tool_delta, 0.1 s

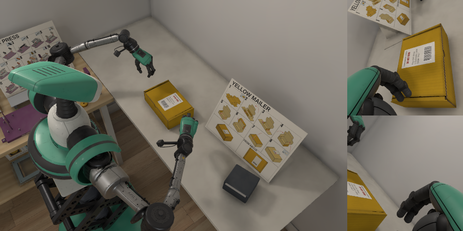R 52 1111 812, 11 77 63, 14 -64 76, 19, tips 15 29 125, 23 64 126, 7 63 125, -10 40 66, -21 39 59. L -160 1096 1138, 2 100 1, -89 1 46, 40, tips 15 -20 124, 24 -74 125, 7 -74 125, -10 -41 66, -21 -39 59. Base. Camera 2061, -1 79 61, 100 1 0

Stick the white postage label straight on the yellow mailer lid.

R500500500500500500501t500500500m500500500r500500499l500500500 L478541492498502490501t500500500i500500501m500500500r500500500l500500500 B500500500
